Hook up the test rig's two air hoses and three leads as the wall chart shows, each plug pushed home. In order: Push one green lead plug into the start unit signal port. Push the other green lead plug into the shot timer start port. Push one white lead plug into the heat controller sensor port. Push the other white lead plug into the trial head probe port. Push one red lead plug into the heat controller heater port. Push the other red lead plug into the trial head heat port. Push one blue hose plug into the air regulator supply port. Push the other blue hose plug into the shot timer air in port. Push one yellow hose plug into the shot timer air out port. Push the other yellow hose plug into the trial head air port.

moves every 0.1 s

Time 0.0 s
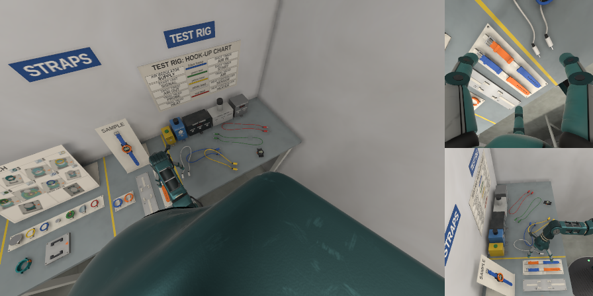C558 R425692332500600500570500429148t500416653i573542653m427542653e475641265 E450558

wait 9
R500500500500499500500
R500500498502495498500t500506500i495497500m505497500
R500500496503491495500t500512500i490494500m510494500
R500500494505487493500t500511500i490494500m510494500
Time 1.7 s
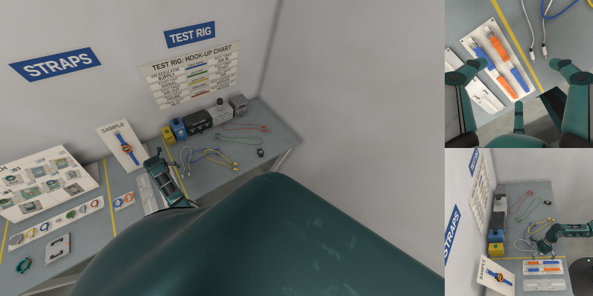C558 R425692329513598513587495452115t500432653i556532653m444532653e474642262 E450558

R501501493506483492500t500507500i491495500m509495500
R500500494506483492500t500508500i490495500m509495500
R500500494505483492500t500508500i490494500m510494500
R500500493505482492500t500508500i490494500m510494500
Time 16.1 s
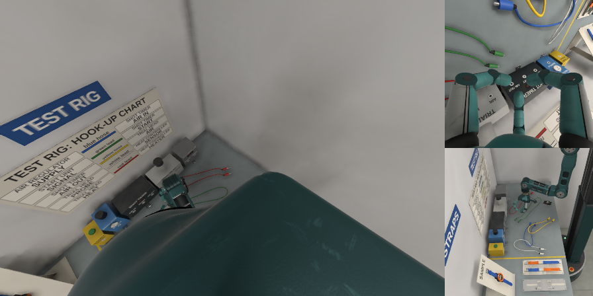C558 R430694290435574483428433481029t500477636i520511636m480511636e491646242 E450558

R500523500e500523500
R500526500e500523500
R500526500e500522500
R500522500e500522500
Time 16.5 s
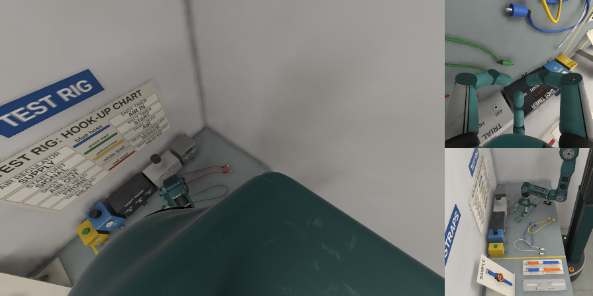C558 R430695290435574483428433481029t500477636i520511636m480511636e491646242 E450558

R500514500e500519500
R500505500
hold
hold
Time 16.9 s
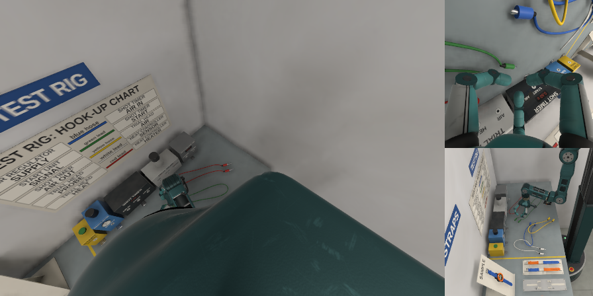C558 R430694290435574483428433481029t500477636i520511636m480511636e491647242 E450558

hold
hold
Rt500512506
Rt500514507
Rt500521498
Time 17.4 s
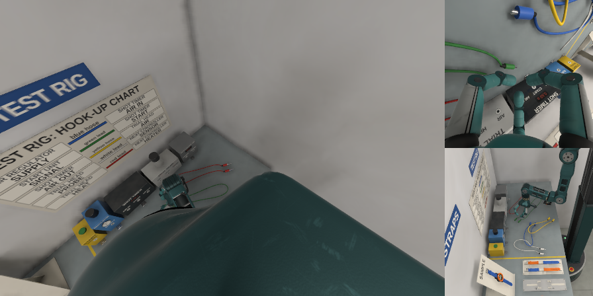C558 R430694290435574483428433481022t500488642i520511636m480511636e491647242 E450558

Rt500528481
Rt500528478
Rt500524477
Rt500519480
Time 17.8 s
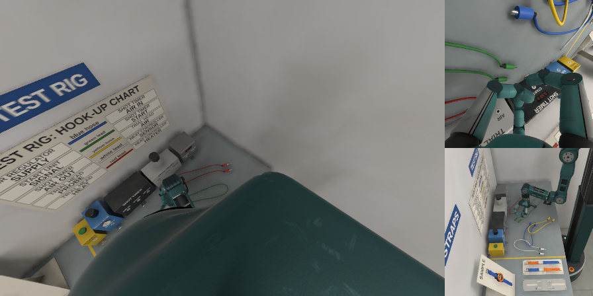C558 R430694290435574483428433481028t500521617i520511636m480511636e491647242 E450558

hold
hold
E508496
E531485
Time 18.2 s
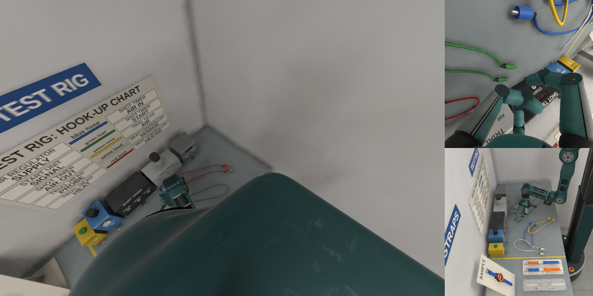C558 R431694290435574484428433482034t500530607i520511636m480511636e491647242 E451557

E564469
E599452
E625439
E636434
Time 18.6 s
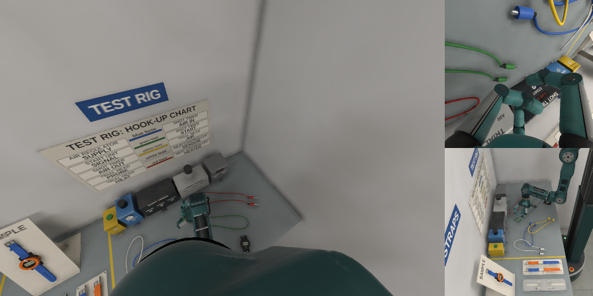C549 R453697308433574505426433505034t500530606i520511636m480511636e495650243 E469548

E630436
E608447
E573464
hold
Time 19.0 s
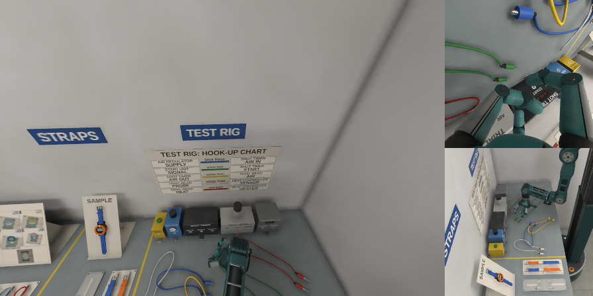C534 R497703320444574537438433541034t500530607i520511636m480511636e503656242 E498534

hold
hold
hold
hold
hold
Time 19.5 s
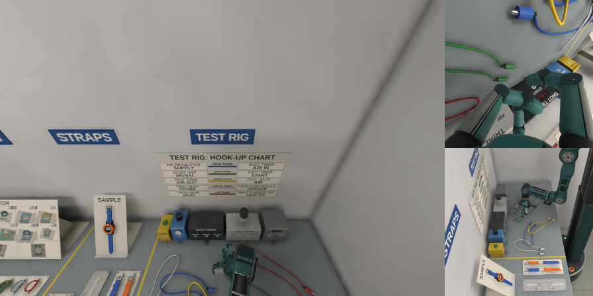C533 R500703320446574539439433543034t500530607i520511636m480511636e503656242 E500533

R500504500498496496500
R500508501496492492500
R500510502495489489500
R500511502494488488500
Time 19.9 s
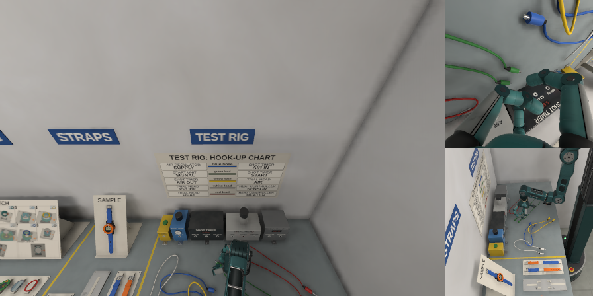C533 R501706320451582529427443538034t500530606i520511636m480511636e504656245 E500533

R500512501494488488500
R500512501494488487500
R500512501494488487500
R500513502495488488500
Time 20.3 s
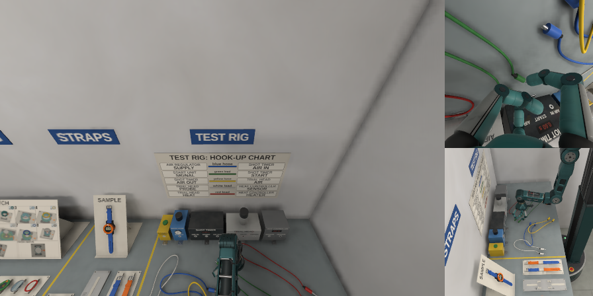C533 R501712320463592513413460529034t500530607i520511636m480511636e503655251 E500533

R500517501496492492500
R500518500498496496500
R500512500
R500505500
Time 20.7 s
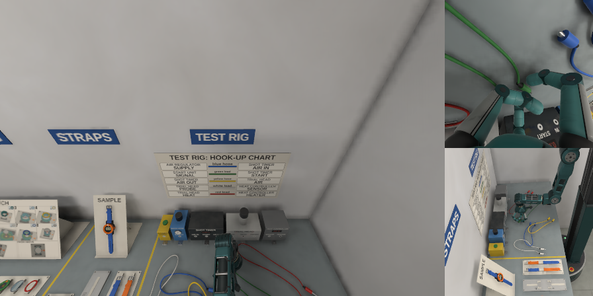C533 R501718320467594509409466525034t500530607i520511636m480511636e503655253 E500533

hold
hold
Ri490494503m510494503
Ri486492496m513492496
Ri485491493m515491493
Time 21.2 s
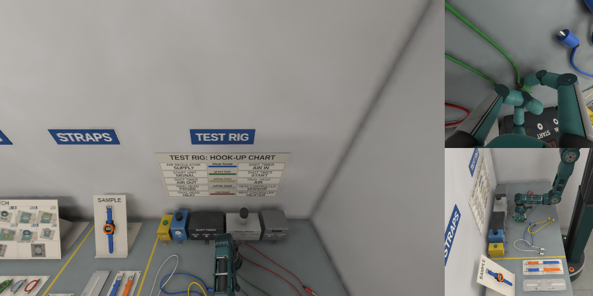C533 R501717320467594509409466525025t500530607i514508638m486508638e503655253 E500533

Ri483490485m516491486
Ri484491485m516491485
Ri484491484m516491484
hold
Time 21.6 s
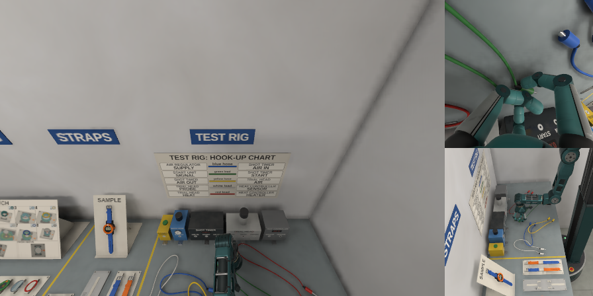C533 R501718320467594509409466525020t500530607i511506635m489507635e503655253 E500533

Ri484491484m516491484
Rt500500499
hold
hold
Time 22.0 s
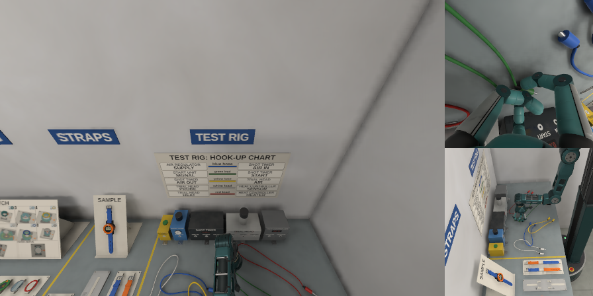C533 R501718320467594509409466525020t500530606i511506634m489507634e503655253 E500533

R500491500501500505500
R500481500503500510500
R498473500505501514500
R493471500507503515500
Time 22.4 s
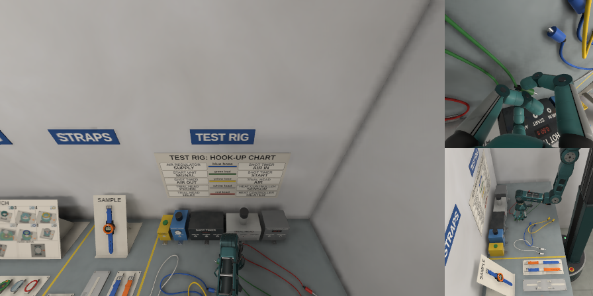C533 R501713320459590512413457524020t500530606i511506634m489507634e504655251 E500533

R483473501509507512500
R472477502510512508500
R464482503510516505500
R461486504509517504500
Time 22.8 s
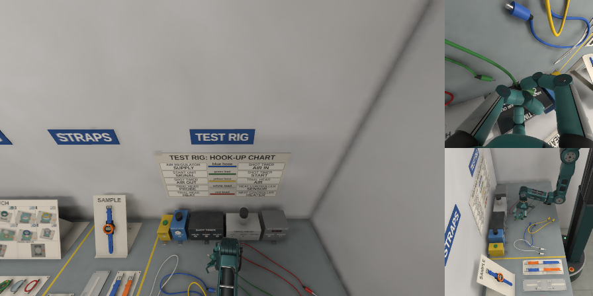C533 R490701321449580532425441529020t500530606i510506634m489507634e502656243 E500533

R459489505507518505500
R458491505505518507500
R457493506504518508500
R456495506502518508500
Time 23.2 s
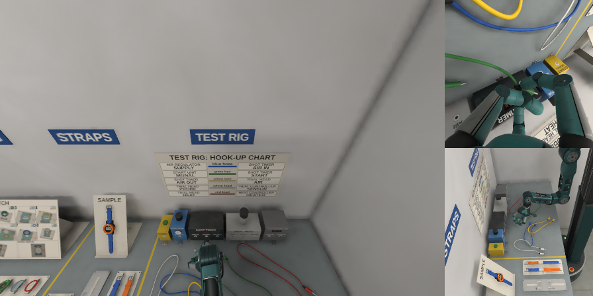C533 R473697324454573550439433541020t500530606i510506634m489507634e502656239 E500533

R455497506501518508500
R456498506500518507500
R458499505499518507500
R459500505498519507500
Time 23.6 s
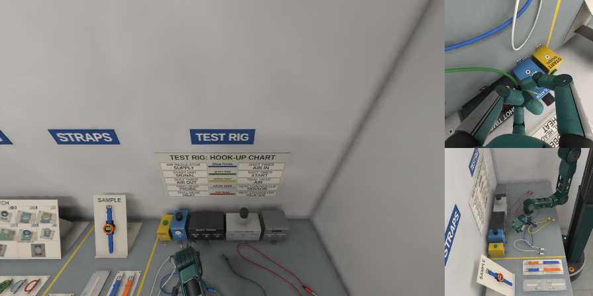C533 R456696326462569562458427554020t500530606i510506634m489507634e500656243 E500533

R460502505497519506500
R461503505496518505500
R463505505495518504500
R464507505494519502500
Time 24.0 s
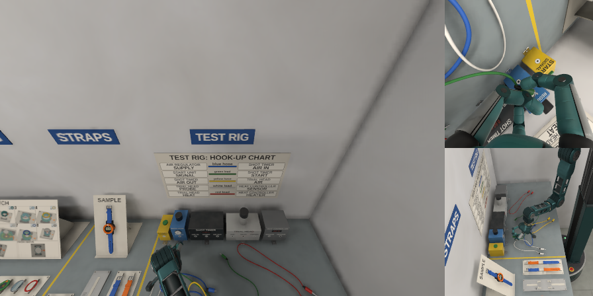C533 R442697328472569567476428565020t500530606i510506633m489507634e492655251 E500533

R466508505493519500500
R468510506492517498500
R472513508490515497500
R477515510488512496500
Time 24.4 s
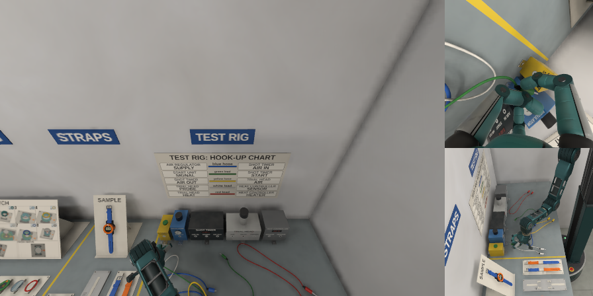C533 R427702331493577563495436577020t500530606i510506633m489507634e478649262 E500533

R487517514485506496500
R495518517483501498500
R500515516485499500500
R501510511489499500500
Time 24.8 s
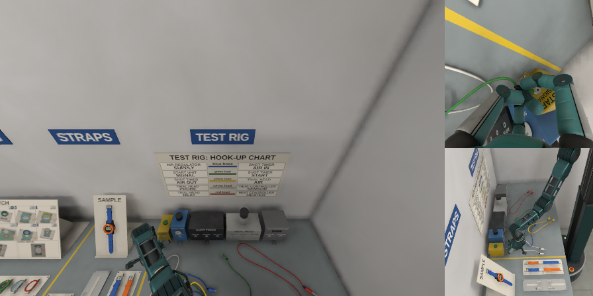C533 R424709336499589546497454589020t500530606i510506633m489507634e468639277 E500533

R501506505494499500500
R501503502497499500500
R501501500
hold
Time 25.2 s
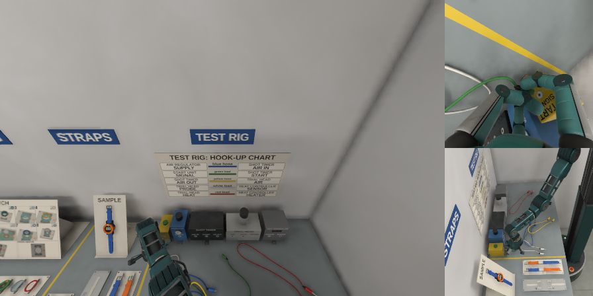C533 R424711338499591541496459591020t500530606i510506633m489507634e466635282 E500533

hold
hold
hold
R500500503500502500500
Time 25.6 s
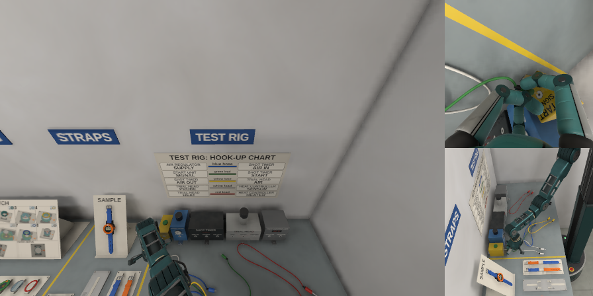C533 R424711338499591541496459591020t500530606i510506633m489507634e466635281 E500533

R501500505500503500500
R501500506
R502502505
R502502504
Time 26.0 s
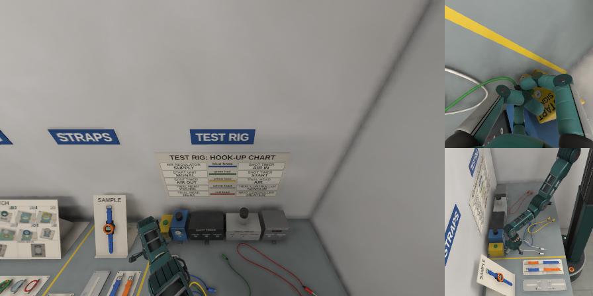C533 R424711340500591541499459591020t500530606i510506633m489507634e465633283 E500533

R502500503
R501497503
R500494504
R499492505
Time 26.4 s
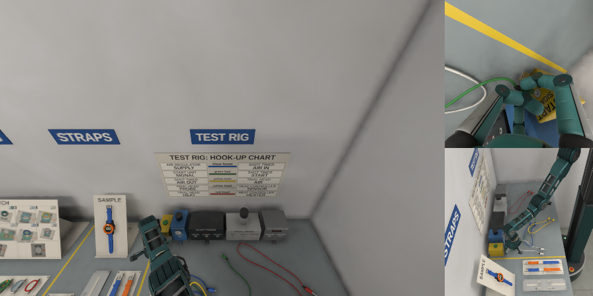C533 R425711341500591541499459591020t500530606i510506633m489507634e465633284 E500533

R499491506
R500493506
hold
hold
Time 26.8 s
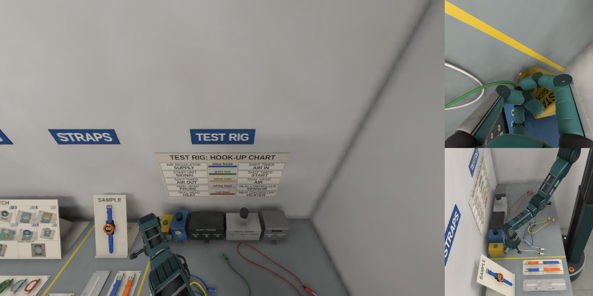C533 R425709341500592540499460592020t500530606i510506633m488507634e465632285 E500533

R499497504
hold
R499497504501501501500
hold
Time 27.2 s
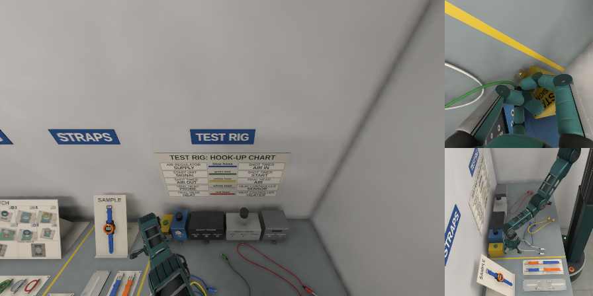C533 R425709342500592540499460592020t500530606i510506633m488507634e465632285 E500533

hold
R500498506
R500498508
R500497511
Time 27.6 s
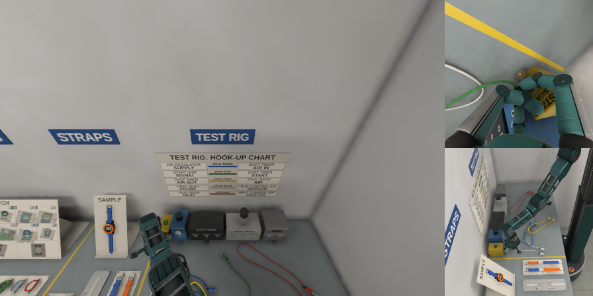C533 R425710342500592540499460592020t500530606i510506633m488507633e465631286 E500533

R500495513
R500495514502500500500
R499496514503500500500
R499496512504500501500
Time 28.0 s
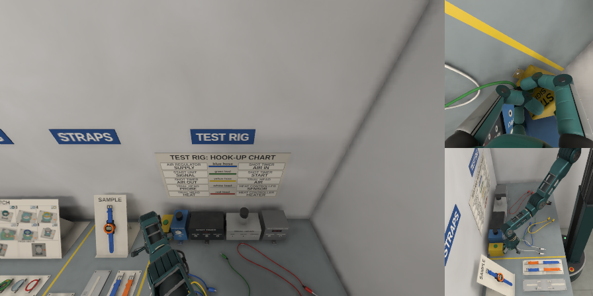C533 R425710344500592540498460592020t500530606i510506633m488507633e464629288 E500533

R500494511505501501500t500500501
R500494511506501501500
R499495512506501501500
R499495512506500501500
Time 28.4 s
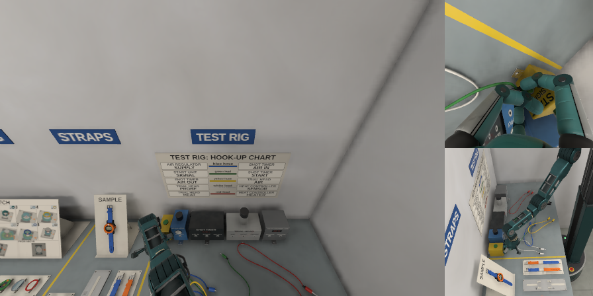C533 R425710344500589545499455589020t500530606i510506633m489507633e465632286 E500533

R500495511505500501500
hold
hold
hold
